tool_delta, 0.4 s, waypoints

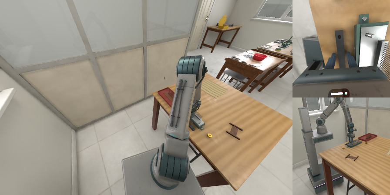R 331 730 451, -1 100 -1, 88 1 48, 36. Base. Camera 1514, 0 71 70, 100 0 0

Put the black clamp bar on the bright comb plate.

R500500500500500499464 B500500500
